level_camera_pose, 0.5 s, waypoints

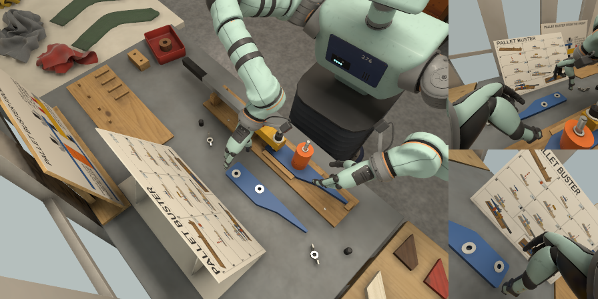R 25 725 382, 0 100 0, -75 0 -66, 46, tips 13 0 105, 12 79 106, 6 37 62. L 233 667 308, -40 79 46, 74 -1 67, 35, tips 13 -6 105, 13 -71 106, 5 -36 62. Base. Camera 1669, -1 87 49, 100 1 0
R506681346500600500425500434046t500500500i500500500m500500500 L558667327460579546574499567035t500500500i500500500m500500500 B500500500

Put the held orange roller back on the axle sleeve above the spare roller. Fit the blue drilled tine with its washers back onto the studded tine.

R506692346500600500425500434046 L551667317481596520572500569027t500494500i501506500
